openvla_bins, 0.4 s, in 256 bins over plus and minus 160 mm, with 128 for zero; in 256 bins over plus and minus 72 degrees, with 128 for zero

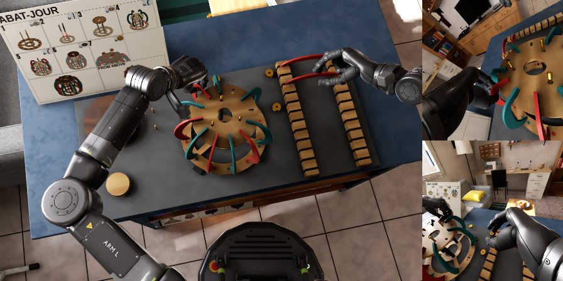R 276 -164 1004, -69 29 67, -24 -96 16, 16, tips 15 31 125, 23 62 125, 6 62 125, -10 40 66, -21 39 59. L -37 -146 1085, 10 21 97, -74 67 -7, 3, tips 14 -36 125, 24 -53 126, 6 -54 126, -10 -43 56, -22 -42 51. Base. Camera 1165, -1 -27 -96

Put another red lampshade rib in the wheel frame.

128 128 128 128 128 128 42 128 128 128 128 128 128 128 128 128 128 128 128 128 128 128 128 128 128 128 128 128 50 128 134 128 127 120 128 128 119 128 128 128 131 128 128 128 128 128 128
